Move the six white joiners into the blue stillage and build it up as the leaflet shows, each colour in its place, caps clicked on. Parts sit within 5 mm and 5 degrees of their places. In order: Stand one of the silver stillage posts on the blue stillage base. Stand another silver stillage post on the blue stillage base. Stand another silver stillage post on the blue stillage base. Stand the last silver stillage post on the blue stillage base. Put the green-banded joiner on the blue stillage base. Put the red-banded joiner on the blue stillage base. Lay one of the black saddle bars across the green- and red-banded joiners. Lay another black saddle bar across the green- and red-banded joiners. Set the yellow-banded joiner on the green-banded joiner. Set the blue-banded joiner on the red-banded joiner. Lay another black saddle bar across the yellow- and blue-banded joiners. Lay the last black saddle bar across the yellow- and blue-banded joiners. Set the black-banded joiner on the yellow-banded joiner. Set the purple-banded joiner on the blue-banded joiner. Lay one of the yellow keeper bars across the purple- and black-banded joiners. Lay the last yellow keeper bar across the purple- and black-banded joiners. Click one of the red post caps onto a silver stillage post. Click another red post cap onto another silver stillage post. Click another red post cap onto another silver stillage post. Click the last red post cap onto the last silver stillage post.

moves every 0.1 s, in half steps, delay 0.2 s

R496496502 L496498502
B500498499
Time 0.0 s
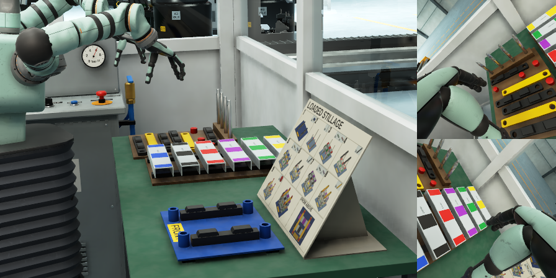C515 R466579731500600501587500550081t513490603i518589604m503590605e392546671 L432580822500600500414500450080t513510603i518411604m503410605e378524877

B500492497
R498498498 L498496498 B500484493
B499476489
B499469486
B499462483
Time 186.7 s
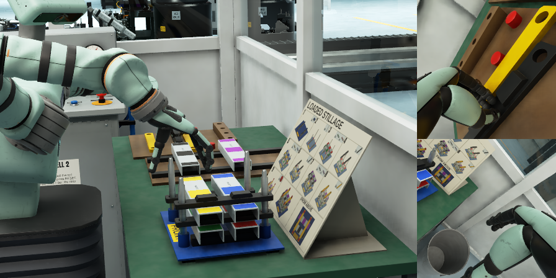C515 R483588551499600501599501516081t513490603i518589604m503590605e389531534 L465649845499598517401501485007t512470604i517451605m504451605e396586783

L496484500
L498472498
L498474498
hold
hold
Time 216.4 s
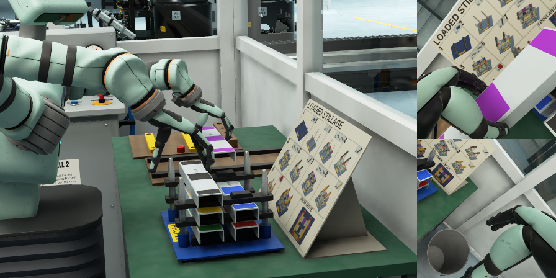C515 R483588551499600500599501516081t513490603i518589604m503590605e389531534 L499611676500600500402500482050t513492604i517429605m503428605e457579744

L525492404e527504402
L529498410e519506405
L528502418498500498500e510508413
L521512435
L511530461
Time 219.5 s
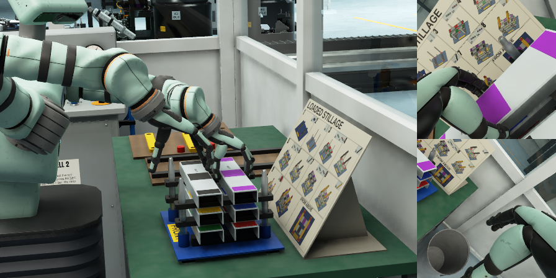C515 R483588551499600501599501516081t513490603i518589604m503590605e389531534 L509619639500600500402500481059t512496605i517425605m503424605e466582707

L478430555
L468448580496504500500t501500500
L463468596494506500500e485498599
L460478603494506502500e474506606
L460480603494504502500e464504606
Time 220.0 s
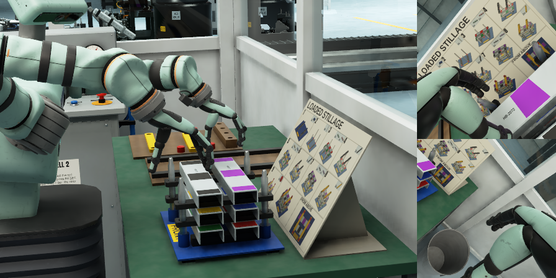C515 R483588551499600501599501516081t513490603i518589604m503590605e389531534 L504604652501600498401501484063t513499605i517423605m503423605e466574720

L459478601496504502500e455504601
L459482601496506502500e445508600
L461486601496504502500e437512598
L460492605498502502500e427512593
L462498606500502502500e420516584
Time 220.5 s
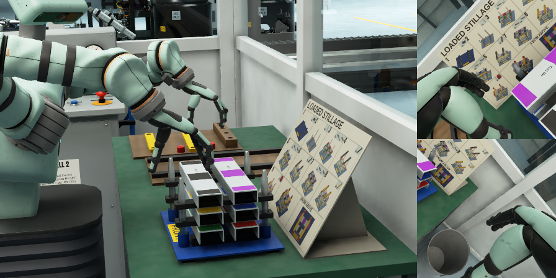C515 R483588551499600501599501516081t513490603i518589604m503590605e389531534 L494599680501600491401500489063t513499605i517423605m503423605e455576749

L462504604500502502500
L462510604
L464516604502500500500
L467522602504500500500e392516552
L469528600506500502500e391512542
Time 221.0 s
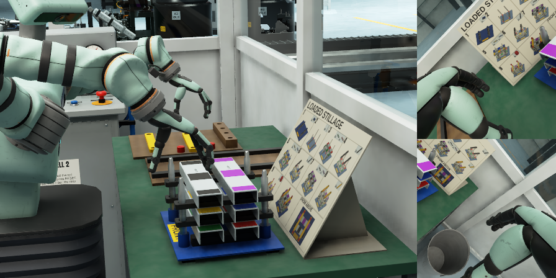C515 R483587551499600501599501516081t513490603i518589604m503590605e389531534 L484601708501599490400500491063t513499605i517423605m503423605e431580772

L469530598506498502500e391502532
L469530598e388492524
L467530598506498500500e393494514
L467528598506498500500e408508503
L469530596506498502500e422532498
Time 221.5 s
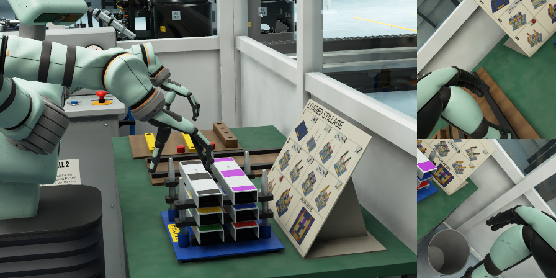C515 R483588551499600501599501516081t513490603i518589604m503590605e389532534 L475609736501600493400500490063t513499605i517423605m503423605e399581783

L469532596506498502500e430550493
L469532598506496502500e437556487
L467532600
L467532598506496502500
L467532596
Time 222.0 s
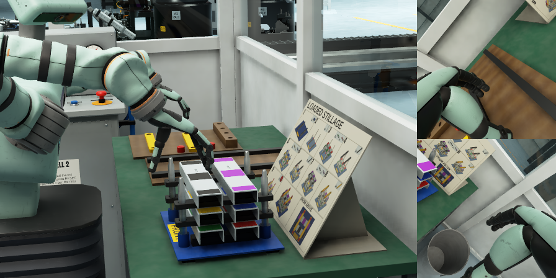C515 R483587551499600501599501516081t513490603i518589604m503590605e389531534 L467617763500600497401500489063t513499605i517423605m503423605e377591782

L469532596506498500500e473542482
L469532598506498500500e481540483
L469532596506496502500e487532485
L469532596e495528488
L469532596504498500500
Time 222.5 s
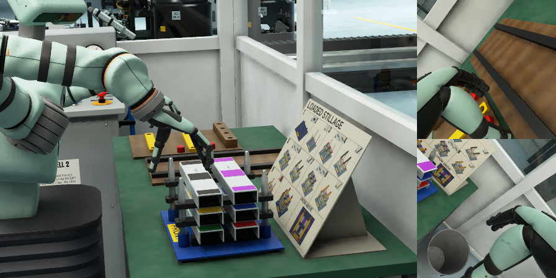C515 R483587551499600501599501516081t513490603i518589604m503590605e390531534 L458626791500600501401500487063t513499605i517423605m503423605e367602777

L469532596506498500500
L469532594506498502500
L471532592504498502500
L472530588504498500500
L474528582506498500500
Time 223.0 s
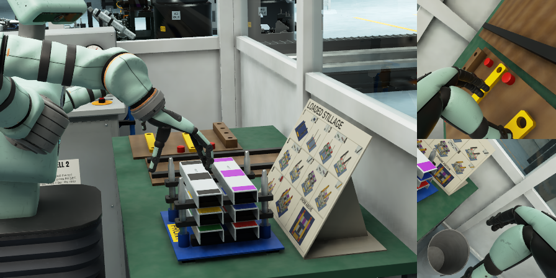C515 R483587551499600500599501516081t513490603i518589604m503590605e390531534 L449636821499600505401500486063t513499605i517423605m503423605e369608776

L479524573
L482520561504498502500
L490512533
hold
L500500496
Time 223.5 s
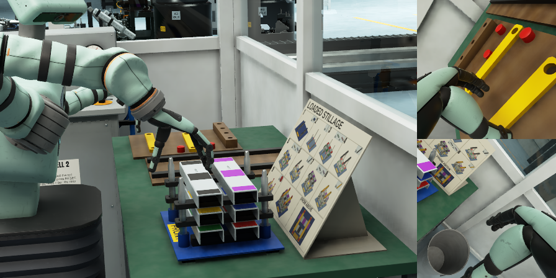C515 R483587551499600500599501516081t513490603i518589604m503590605e390531534 L443642839499600508401500484063t513499605i517423605m503423605e376607778

hold
hold
hold
hold
L502496496
hold
